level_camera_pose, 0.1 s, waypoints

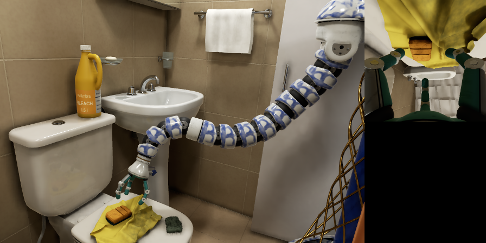R -190 600 889, -32 88 -35, 35 -23 -91, 93, tips 0 -55 147, 47 27 147, -47 27 147. Camera 1130, 1 29 96, 100 -5 0
R452650472468588465535477409093t500500500i500500500m500500500

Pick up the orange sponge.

R452651473468588465535477409093t500499501i500501500m500501500
